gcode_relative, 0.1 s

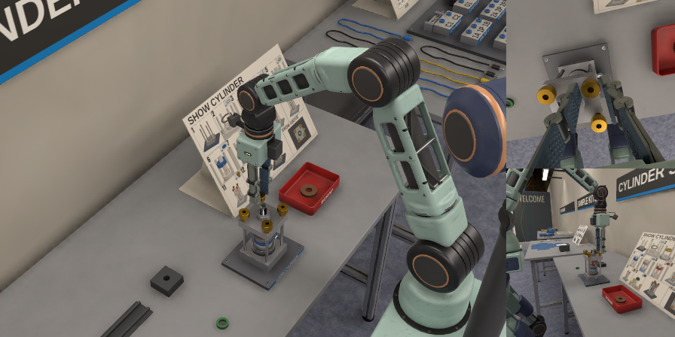R 489 -103 185, -1 0 -100, 1 -100 0, 31. Camera -104 858 1289, 40 -62 -67, -85 -53 -1

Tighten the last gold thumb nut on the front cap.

G91 G1 X0.0 Y0.0 Z0.0 A0.1 B-0.2 C11.9 S31.5
